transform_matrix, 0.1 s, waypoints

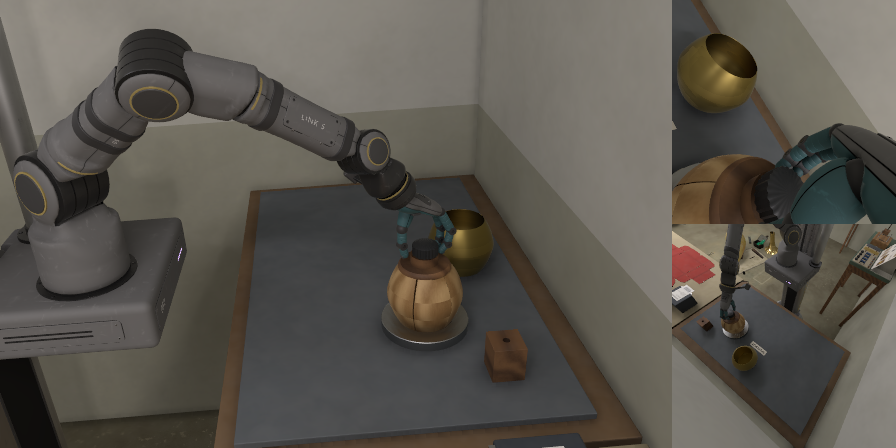R 589 43 164, -2 -2 -100, 96 28 -2, 49, tips 13 8 105, 18 70 105, 3 70 105. Base. Camera 425 -871 694, 2 89 -46, 100 -6 -5
matrix: -0.279 0.960 -0.016 0.589 0.960 0.279 -0.025 0.043 -0.019 -0.022 -1.000 0.164; gripper: 0.049; thumb: 0.013 0.008 0.105; index: 0.018 0.070 0.105; middle: 0.003 0.070 0.105
base: 0.000 0.000 0.000

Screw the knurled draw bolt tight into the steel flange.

matrix: -0.725 0.689 -0.006 0.592 0.689 0.725 -0.003 0.041 0.002 -0.006 -1.000 0.169; gripper: 0.047; thumb: 0.013 0.011 0.105; index: 0.018 0.067 0.105; middle: 0.003 0.068 0.105
base: 0.000 -0.001 0.000
